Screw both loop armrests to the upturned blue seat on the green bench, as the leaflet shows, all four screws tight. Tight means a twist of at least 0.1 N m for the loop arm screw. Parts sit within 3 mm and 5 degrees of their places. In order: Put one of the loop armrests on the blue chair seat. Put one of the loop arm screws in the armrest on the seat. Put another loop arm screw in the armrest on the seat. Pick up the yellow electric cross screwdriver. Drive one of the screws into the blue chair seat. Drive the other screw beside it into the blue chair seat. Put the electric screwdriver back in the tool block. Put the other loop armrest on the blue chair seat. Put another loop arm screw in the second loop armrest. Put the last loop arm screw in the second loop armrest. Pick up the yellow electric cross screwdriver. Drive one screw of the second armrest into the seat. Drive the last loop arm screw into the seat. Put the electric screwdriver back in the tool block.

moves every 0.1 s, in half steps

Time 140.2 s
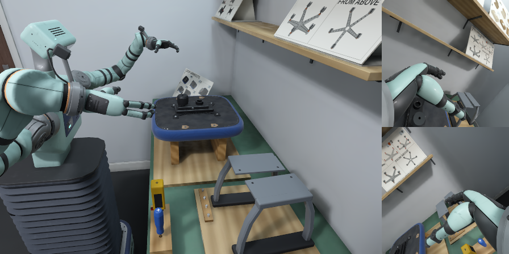C530 R469556373537524590585530457081t513490603i518589604m503590605e380590327 L473559530525524406403506476080t513510603i518411604m503411605e393603591

R497496499 L497498499
R496490501 L496490501e491482504
R493474500e504486499 L493472500e475452510
R491458501501500497500e507474500 L491456501501500497500e471432508
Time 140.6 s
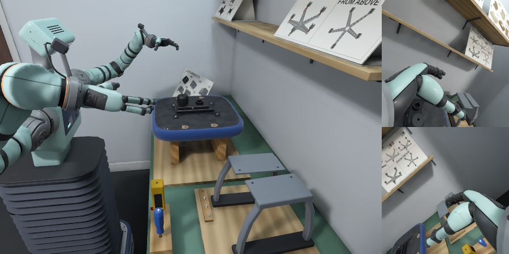C530 R468552372537524590585530457081t513490603i518589604m503590605e381588327 L473555530525524406403506476080t513510603i518411604m503411605e390598592

R493450500e504460499 L493450500e476428504
R497452499500500500500e503454501 L497454502e483436500
R501460502e500456500 L501462502e487444499
R504472502e499464498 L504472502e489454498
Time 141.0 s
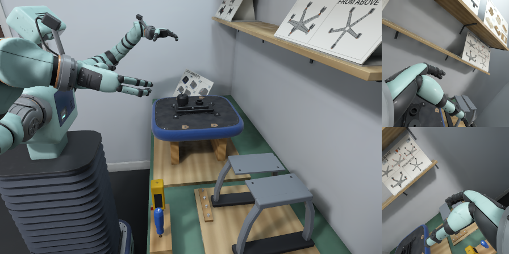C530 R468543373537524590585530457081t513490603i518589604m503590605e381579327 L472546530525524406403507476080t513510603i518411604m503411605e386583592

L504490502499500503500e490470500
Le497488499
R498500501498500501500
hold
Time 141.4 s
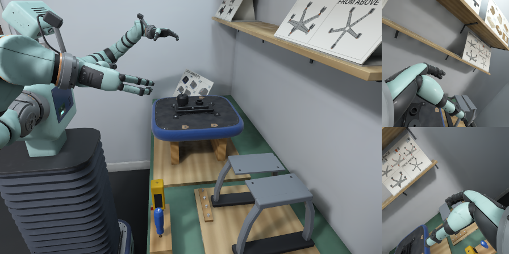C530 R469543372537524590585530457081t513490603i518589604m503590605e381577327 L473546530524524406403506476080t513510603i518411604m503411605e385580592

hold
hold
B504494492
B510482478
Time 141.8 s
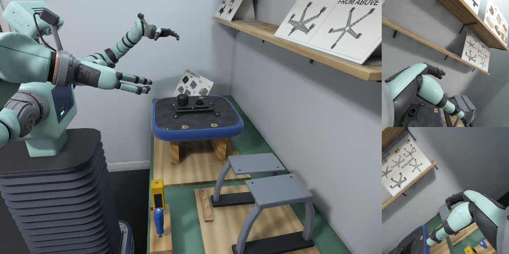C530 R467542370539525589584529455081t513490603i518589604m503590605e380576326 L475545528523523405403506478080t513510603i518411604m503411605e387579591

B517470463
B522460451
B525454444
B527451441
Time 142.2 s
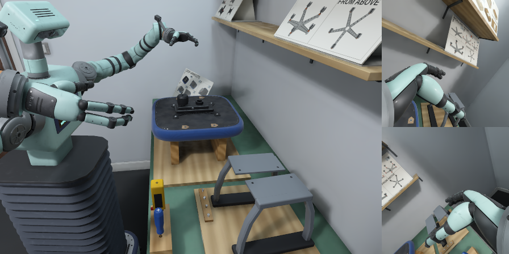C530 R466543340550525583578530444081t513490603i518589604m503590605e372577308 L494546495510524403401506491080t513510603i518411604m503411605e416579569

B525454444
B521461451
B516471464
B510483479
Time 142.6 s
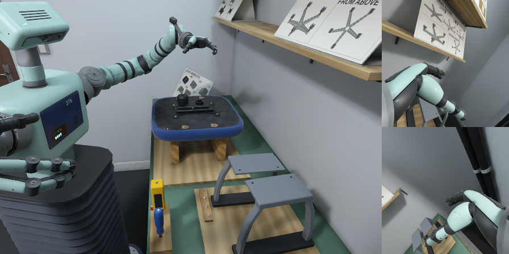C530 R458543307562524575569530434081t513490603i518589604m503590605e360577291 L509545456495524403400506506080t513510603i518411604m503411605e442579544

hold
hold
hold
hold
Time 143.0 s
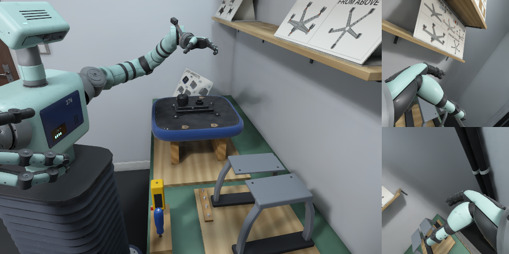C530 R457542307563525574568530433081t513490603i518589604m503590605e359576290 L509546456494523403400506507080t513510603i518411604m503411605e444579541

hold
hold
hold
hold
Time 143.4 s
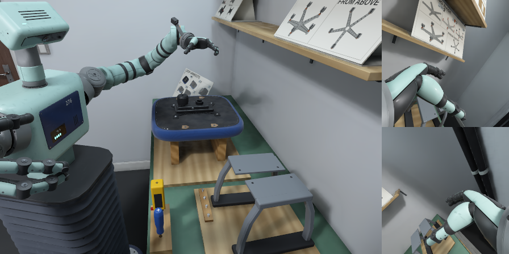C530 R457543305563525574568530433081t513490603i518589604m503590605e359576290 L510546454494524403400506507080t513510603i518411604m503411605e445579541

hold
hold
R498498501
R501502497499500498500
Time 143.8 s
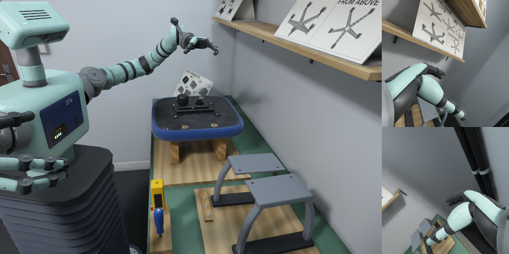C530 R457543306563525574568530433081t513490603i518589604m503590605e359576290 L509546455494524403400506507080t513510603i518411604m503411605e444579541

R507512495496498498500e506510498
R514522495493496497500e517518496
R522530497489494495500e523530494
R534540503485490496500e533534495 Le500500500
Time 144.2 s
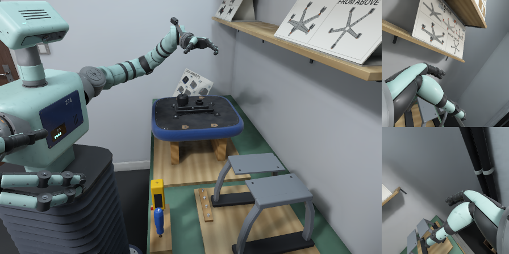C530 R462549305560528575571523434081t513490603i518589604m503590605e362581289 L509545454494524403400506507080t513510603i518411604m503411605e444579541

R545548513482486495500e543540495
R557552526478482493500e555542496
R569556547474478491500e565542499
R576554572470472489500e580538503
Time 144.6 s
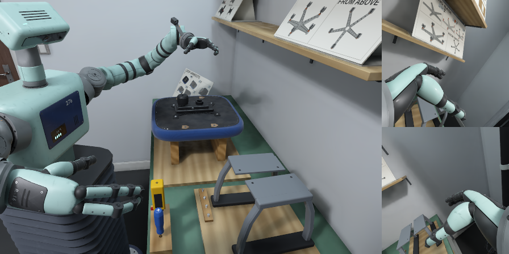C530 R476562313550539577582508443081t513490603i518589604m503590605e374589288 L510545454494524403400506507080t513510603i518411604m503411605e444579541

R579550598464466486500e593528509
R582544623458460485500
R577536644453458481500e611506524
R564530660448454477500e611492531
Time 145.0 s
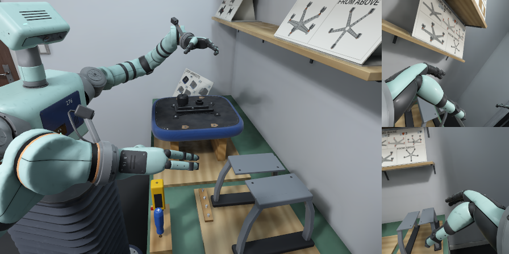C530 R493573341532560573595482473081t513490603i518589604m503590605e397593292 L510546454494524403400506507080t513510603i518411604m503411605e444579541

R549522667445452477500e608476538
R534518666443454474500e603464544
R518516657444456471500e589456546
R504516640446458471500e575452546
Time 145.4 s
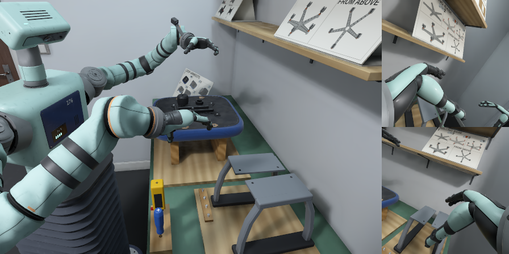C530 R500579377524583551590462520081t513490603i518589604m503590605e419586301 L510546455494524403400506507080t513510603i518411604m503411605e444579541

R496516619450462473500e561448543
R492516595457468476500e550452541
R492514573464474479500e539462536
R492508552473480485500e526466528
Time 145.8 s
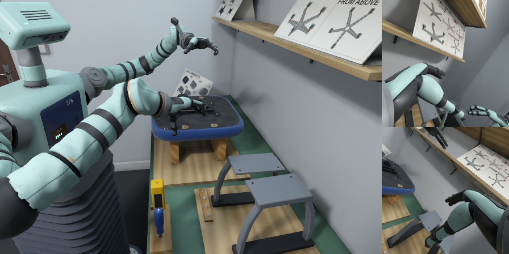C530 R499583396529591529575459552081t513490603i518589604m503590605e430575310 L510546455494524403400506507080t513510603i518411604m503411605e444579541

R493504532482486491500e518480519
R493500515491494494500e511494512
Re502498503
hold
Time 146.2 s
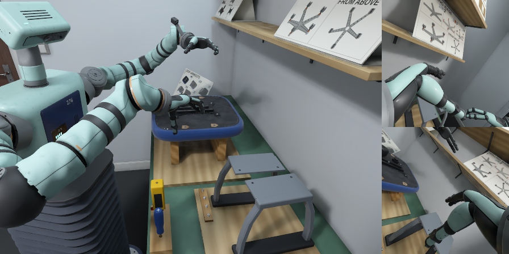C530 R499584399531592525571460558081t513490603i518589604m503590605e433572313 L510545455494524403400506507080t513510603i518411604m503411605e444579541

hold
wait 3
R496496498
R495494496
hold
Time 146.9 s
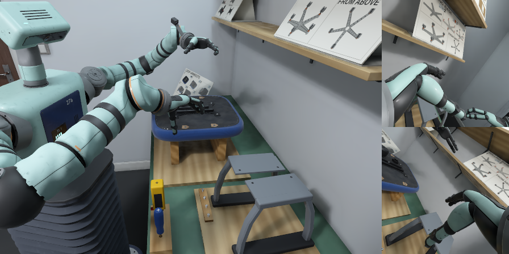C530 R499584399531592525572460557081t513490603i518589604m503590605e432571312 L510546455494524403400506507080t513510603i518411604m503411605e444579541

hold
hold
R497498499
Ri501500500
Rm501500500
Ri502500500m502500500
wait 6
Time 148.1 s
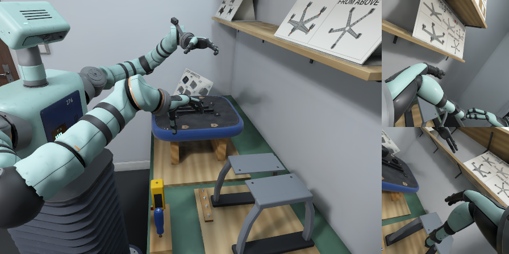C530 R499584399531592525571460557081t513490603i520589604m505590605e432571312 L510546455494524403400506507080t513510603i518411604m503411605e444579541

L502496499502498496500
L511496502502496489500
L519494504505492482500
L531492506507488475500
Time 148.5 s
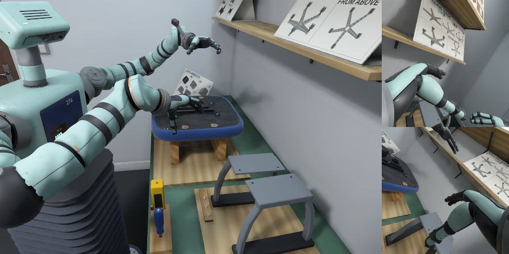C530 R499584399531592525571460557081t513490603i520589604m505590605e432571312 L513545455500526403401513504080t513510603i518411604m503411605e445580540

L539490507511484466500e510504493
L544490508512482458500e512502489
L548488511518480452500e514506488
L550484512522476444500e515504487
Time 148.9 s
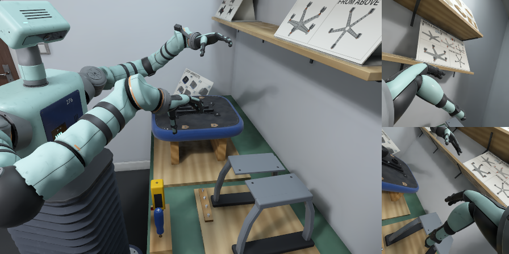C530 R499583399531592525571460557081t513490603i520589604m505590605e432571312 L524544458521533408410543495080t513510603i518411604m503410605e448580538

L548484511528476438500e517508486
L549480508534476433500e521506481
L546480503540474427500e523508477
L537480497546474422500e523508477
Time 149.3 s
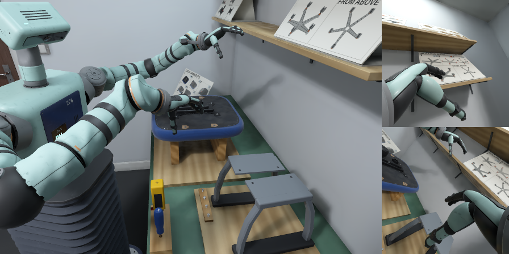C530 R499584399531592525572460557081t513490603i520589604m505590605e432571312 L537540460555535424445583498080t513510603i518411604m503410605e451581535

L527482486553476418500e521506478
L519490475559478416500e525510473
L512494465565480414500
L507506454568482412500e526504470
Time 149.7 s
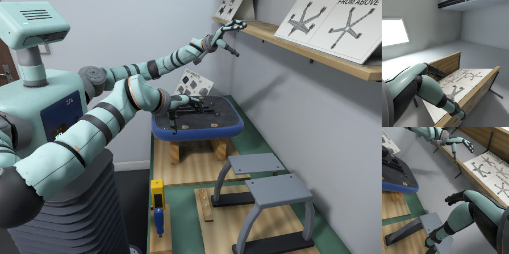C530 R499584399531592525572460557081t513490603i520589604m505590605e432571312 L543538456584517449503593536080t513510603i518411604m503410605e456582530

L500520444574486413500e526508468
L495536436579490414500
L493550432583494416500
L494564434584500421500e522496468
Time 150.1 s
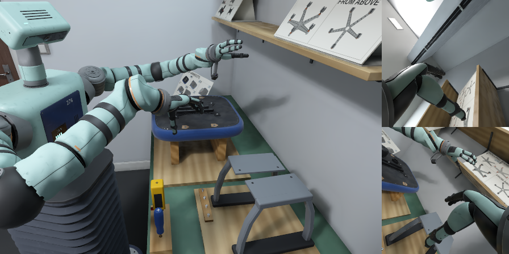C530 R499584399531592525572460557081t513490603i520589604m505590605e432571312 L543545443589484457546538580080t513510603i518411604m503410605e461582524

L495578440585504425500e520498469
L500590447585506430500e518494470
L502596457585510437500e519496468
L505598472583512444500e517496469
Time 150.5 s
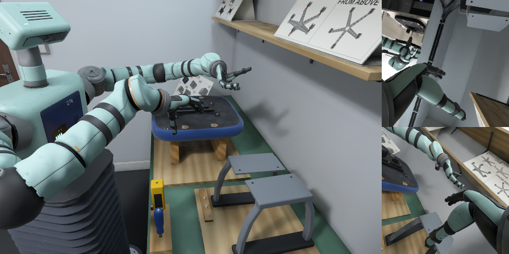C530 R499584398531592525572460557081t513490603i520589604m505590605e432571312 L543565430573473437549456575080t513510603i518411604m503410605e465582517

L509596484580512450500e517494469
L511590495577512457500e514492471
L513582505572512463500e512490475
L515570514565512470500e512492475
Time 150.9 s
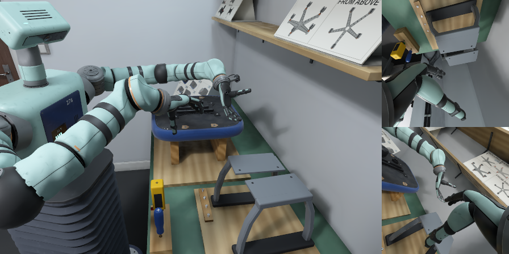C530 R499584398531592525571460557081t513490603i520589604m505590605e432571312 L545587428559492419529409530080t513510603i518411604m503410605e468581512

L514558517558510475500e510496476
L514546520550508481500e510494476
L511536519540506485500e508498480
L507526517533506487500e505494487
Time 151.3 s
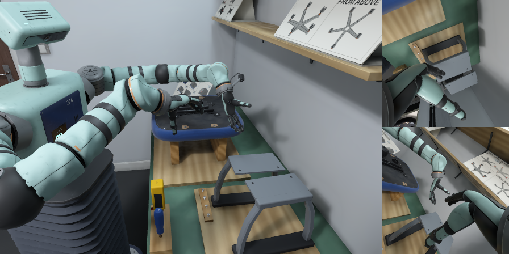C530 R499584398531592525572460557081t513490603i520589604m505590605e432571312 L549598432553513416516401495080t513510603i518411604m503410605e469581508

L505516514523504491500e507498485
L502508511514500495500
L501502504506500498500
hold
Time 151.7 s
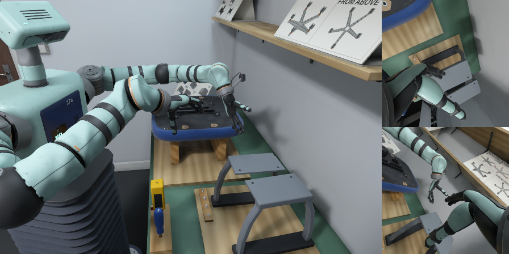C530 R499584398531592525571460557081t513490603i520589604m505590605e432571312 L550603435552523418510403479080t513510603i518411604m503410605e470580507

hold
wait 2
L494496499
L494494499
L494494499
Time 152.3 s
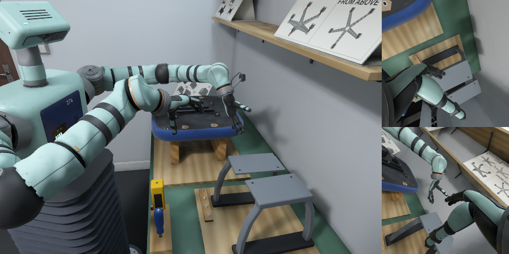C530 R499584398531592525571460557081t513490603i520589604m505590605e432571312 L550602435552523418510403479080t513510603i518411604m503410605e470580507

hold
hold
hold
L497518502t500495501i500505501m500506500
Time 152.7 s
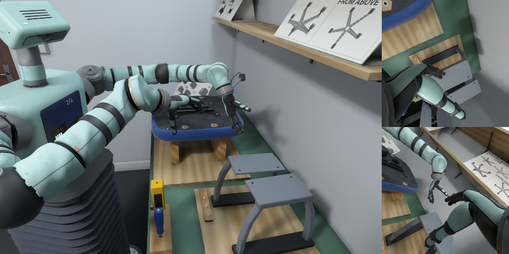C530 R499584398531592525571460557081t513490603i520589604m505590605e432571312 L550603435552523418510403479080t513510603i518411604m503411605e470580507

L498544504t500489501i500511501m500511500
L498564504t500489501i500512501m500512500
L496578505t500495500i500505500m500506500
L496582505t500496500i500504500m500505500
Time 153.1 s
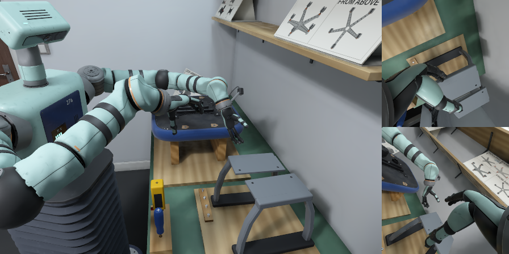C530 R499584398531592525571460557081t513490603i520589604m505590605e432571312 L550619436552523417510403479065t513500605i518423606m503422605e469587508

L497580507t500497500i500501500m500501500
L498566501t500487500i500508500m500504500
L501548494t500498500i500501500m500501500
L507530488t500490500i500506500m500505500
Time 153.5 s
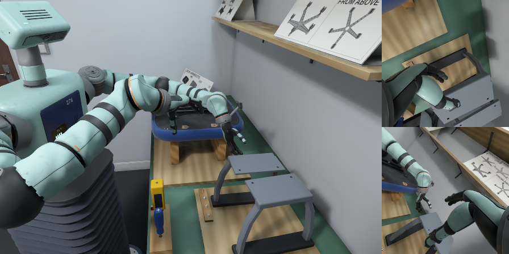C530 R499584399531592525571460557081t513490603i520589604m505590605e432571312 L550633435551523417510403479054t513493605i518427606m504425605e468595507

L509518482t500504500i500498500m500501500
L511510478
L513506477m500498500
L513504477m500499500
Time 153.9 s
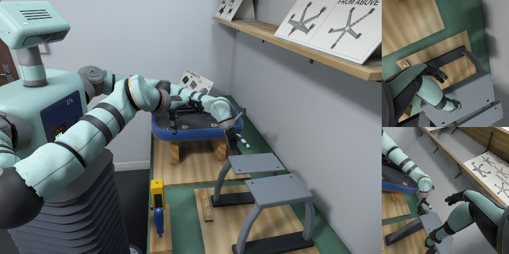C530 R499584398531592525572460557081t513490603i520589604m505590605e432571312 L554636430551523417510403479057t513495605i518426606m504426605e470597500

L513504477
L513504479
L511502480
L505498487
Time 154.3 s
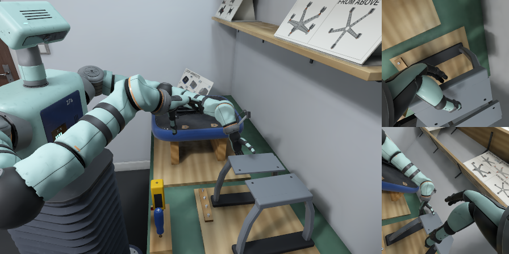C530 R499584398531592525572460557081t513490603i520589604m505590605e432571312 L557637425551523417510403479057t513496605i518426606m504426605e472597492

hold
hold
hold
hold
Lt500494500i500505500m500506500
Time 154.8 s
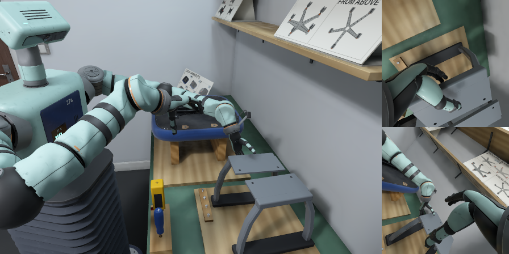C530 R499584398531592525571460557081t513490603i520589604m505590605e432571312 L557637425552523418510403479057t513496605i518426606m504426605e472597491

Lt500481500i500513500m500510501
Lt499479500i502512500m499511500
Lt501473495i502515498m500514496
Lt503474493i501515497m500514496
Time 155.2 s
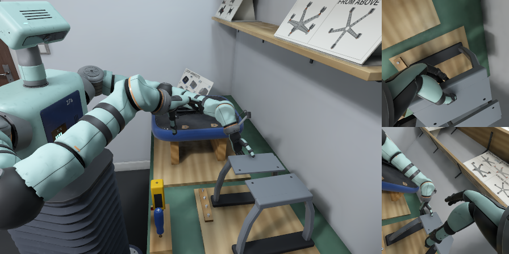C530 R499584398531592525571460557081t513490603i520589604m505590605e432571312 L557637425552523418510403479025t512477605i519439605m503438605e472597491

Lt503474491i499514496m501514495
L497500502t503475490i498514495m501513494
Lt502474489m501513494
Lm500513494
Lt501474489i499513496
hold
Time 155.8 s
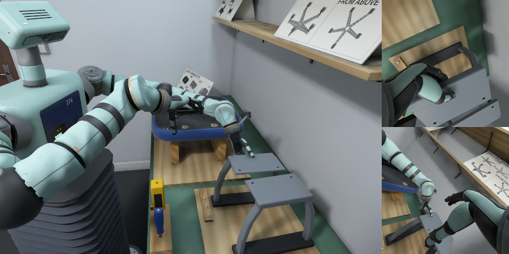C530 R499584398531592525571460557081t513490603i520589604m505590605e432571312 L557637425552522417510403480018t512474604i519443604m503443603e472597491

hold
L495482503
L497462502
L496432501
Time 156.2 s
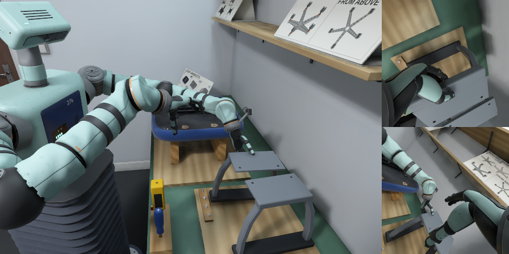C530 R499584398531592525572460557081t513490603i520589604m505590605e432571312 L558632426552523418511403479017t512473604i519442605m503442603e472596492

L493410500497500499500
L492396503
L492390503497500499500
L487392506
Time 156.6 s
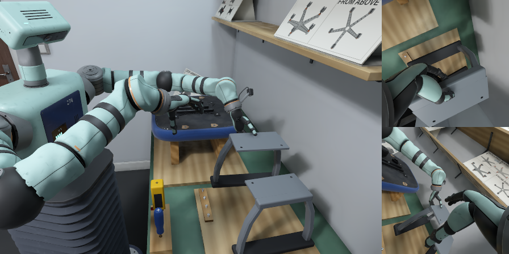C530 R499584398531592525571460557081t513490603i520589604m505590605e432571312 L557610426552521417510402481017t512473604i519442605m503442603e473585496

L482394510
L477396516497500499500
L470396520
L465398527
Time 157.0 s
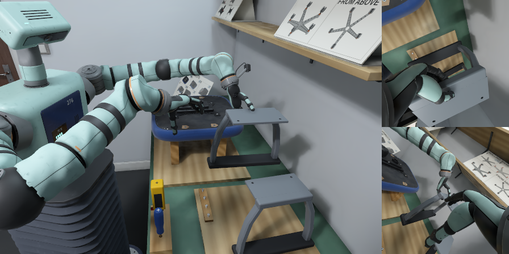C530 R499584398531592525572460557081t513490603i520589604m505590605e432571312 L552588430552520417510402482017t512473604i519442605m503442603e471574501

L462400529
L462402529
L462402529
L460402527
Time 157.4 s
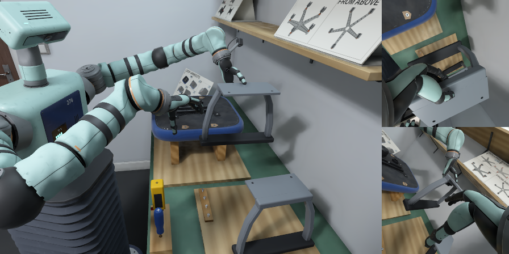C530 R499584399531592525571460557081t513490603i520589604m505590605e432571312 L544568437552520417510402482017t512473604i519442605m503442603e468563508

L462404526
L465410527
L468420524
L475438517
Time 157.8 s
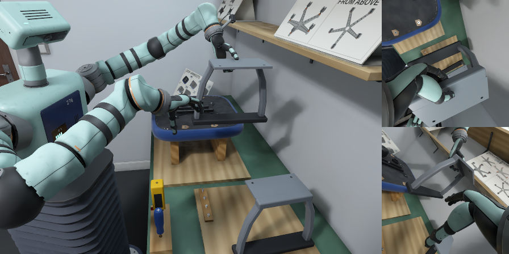C530 R499584399531592525571460557081t513490603i520589604m505590605e432571312 L537550442552520417510402482017t512473604i519442605m503442603e463553511

L482456510
L489474505
hold
hold
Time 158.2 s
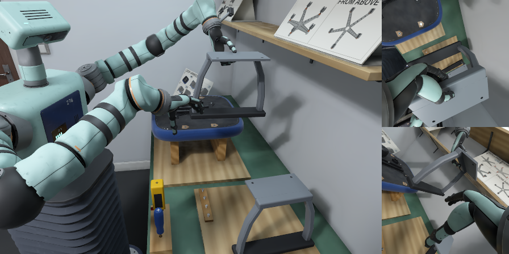C530 R499584398531592525572460557081t513490603i520589604m505590605e432571312 L536546443552521417510402482017t512473604i519442605m503442603e462550511

hold
hold
B500505503
B500514508
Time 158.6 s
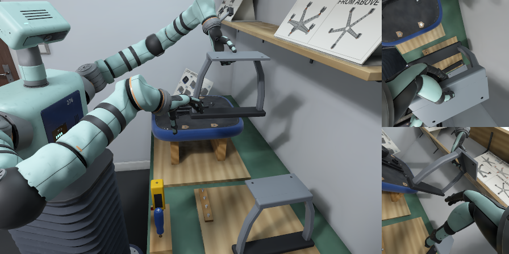C530 R499584400531592526571460558081t513490603i520589604m505590605e433571313 L536546445553521418510402482017t512473604i519442605m503442603e462550512

B500524514
B499534520
B499543525
B499550529
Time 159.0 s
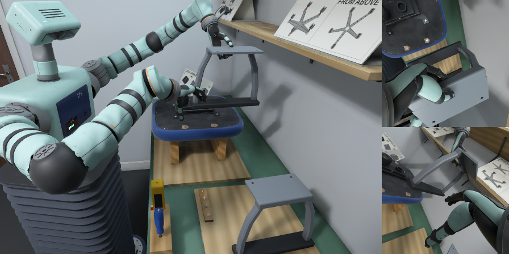C530 R503584425529592527567460562081t513490603i520589604m505590605e442571332 L537546473558520421512402483017t512473604i519442605m503442603e459551532

B498556532
B498560535
B498564537
B497566538
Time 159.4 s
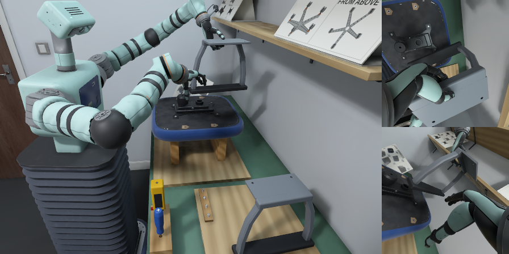C530 R506584466526592530560460569081t513490603i520589604m505590605e454571365 L534546517566521428513402484017t512473604i519442605m503442603e450550566

B497565538
B498564538
B498562536
B498557533
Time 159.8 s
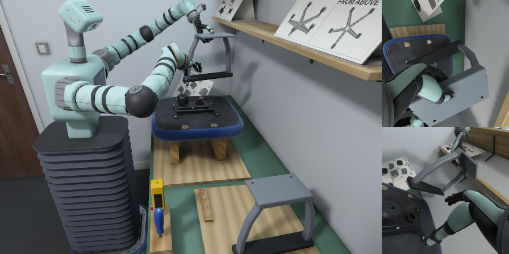C530 R503584510522592533551460576081t513490603i520589604m505590605e464571403 L525547564574520436515402486017t512473604i519442605m503442603e437550602

B498551529
B499544525
B499535521
B499526515
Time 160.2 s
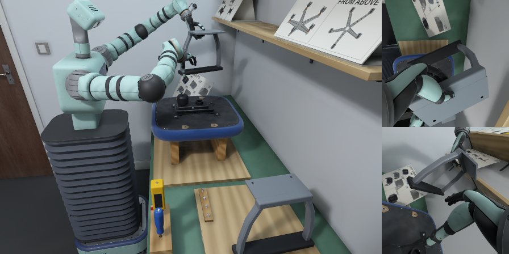C530 R499584538520592534546460580081t513490603i520589604m505590605e468571429 L517547593579520442516402488017t512472604i519442605m503442603e425550626

B500516509
B500506504
hold
hold
